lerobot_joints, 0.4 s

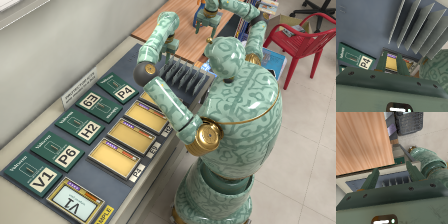R joints 155 80 -108 118 -126 143 -107, 420 -392 974, 0 0 -100, -100 -2 0, 75. L joints 133 -4 -88 75 154 -120 40, 490 -84 982, 0 1 -100, -99 -15 0, 26. Torso joints 145. Base. Camera 37 846 1898, 24 -58 -78, -86 -50 11
{"right_j1.pos": 155.1, "right_j2.pos": 80.2, "right_j3.pos": -107.8, "right_j4.pos": 118.1, "right_j5.pos": -125.6, "right_j6.pos": 142.7, "right_j7.pos": -106.9, "right_grip.pos": 68, "left_j1.pos": 132.9, "left_j2.pos": -3.9, "left_j3.pos": -87.7, "left_j4.pos": 75.3, "left_j5.pos": 153.8, "left_j6.pos": -119.8, "left_j7.pos": 40.2, "left_grip.pos": 24, "t1.pos": 145.1, "forward.pos": 0.0, "left.pos": 0.0, "turn_left.pos": 0.0}

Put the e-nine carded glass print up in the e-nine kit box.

{"right_j1.pos": 155.2, "right_j2.pos": 80.5, "right_j3.pos": -108.3, "right_j4.pos": 117.7, "right_j5.pos": -126.7, "right_j6.pos": 143.1, "right_j7.pos": -108.0, "right_grip.pos": 68, "left_j1.pos": 130.3, "left_j2.pos": -13.3, "left_j3.pos": -86.0, "left_j4.pos": 63.4, "left_j5.pos": 150.7, "left_j6.pos": -121.8, "left_j7.pos": 31.9, "left_grip.pos": 24, "t1.pos": 145.1, "forward.pos": 0.0, "left.pos": -0.1, "turn_left.pos": 0.0}
